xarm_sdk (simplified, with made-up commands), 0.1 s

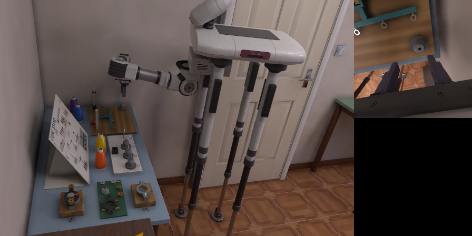R 599 -291 137, 0 1 -100, 25 -97 -1, 56. Base. Camera 409 1511 998, -8 -87 -49, -99 3 11
arm.set_servo_cartesian([599.1, -291.1, 137.3, -179.3, 0.0, 14.7])
arm.set_gripper_position(432)
base.move(0.0, 0.0, 0.0)

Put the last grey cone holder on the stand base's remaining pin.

arm.set_servo_cartesian([602.4, -306.3, 101.3, -179.7, -0.1, 14.6])
base.move(-0.1, -0.2, 0.0)
